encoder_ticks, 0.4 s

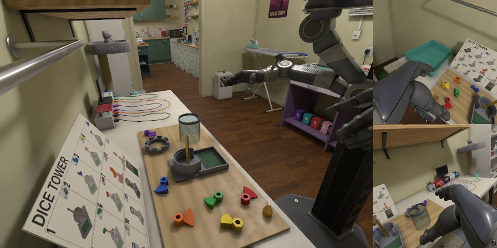R joints 69 -38 2 134 71 -53 -18, 336 -342 237, 83 23 -51, 42 -85 31, 96, tips 15 -12 123, 21 106 124, 4 106 125, -13 107 122, -28 104 102. L joints -19 -2 5 143 -12 -85 74, 416 138 296, 55 -55 -63, -69 -73 3, 96, tips 15 12 123, 21 -106 124, 4 -106 125, -13 -107 122, -28 -104 102. Torso joints 631. Base. Camera 868 372 502, -32 -83 -46, -92 38 -4
2831,1612,2065,3569,2851,1444,1848,96,15,-12,123,21,106,124,4,106,125,-13,107,122,-28,104,102,1833,2030,2099,3680,1910,1086,2893,96,15,12,123,21,-106,124,4,-106,125,-13,-107,122,-28,-104,102,631,0,0,2048

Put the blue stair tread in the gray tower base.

2830,1621,2060,3564,2842,1446,1856,96,15,-12,123,21,106,124,4,106,125,-13,107,122,-28,104,102,1830,2035,2096,3673,1903,1086,2896,96,15,12,123,21,-106,124,4,-106,125,-13,-107,122,-28,-104,102,631,30,-20,2042
